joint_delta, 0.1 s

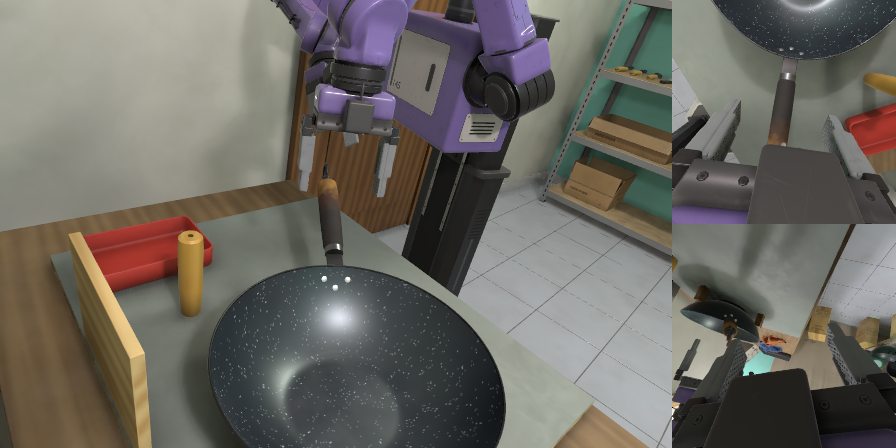R joints 109 25 76 117 91 35 -40, 374 137 189, 4 73 -69, -84 -35 -41, 94. L joints 153 -14 -29 104 39 -64 58, 484 382 210, 3 13 -99, 96 -29 -1, 94. Torso joints 663. Base. Camera 758 858 463, -44 -75 -50, -90 41 16

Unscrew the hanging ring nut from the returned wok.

R472479488482411413700500 L498500499500501504504500 B500500500
